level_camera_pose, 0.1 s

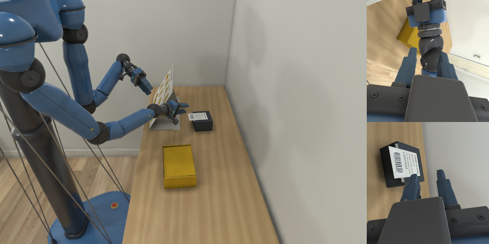R 11 725 1152, 71 32 63, 37 -93 5, 30. L -183 605 1142, 65 54 -53, 33 -83 -45, 36. Base. Camera 903, 0 58 81, 100 0 0
R503681538571532563537407505030 L454651536565554447533417455036 B500500500

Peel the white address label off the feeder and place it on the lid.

R503682538571532563538407505030 L454652536
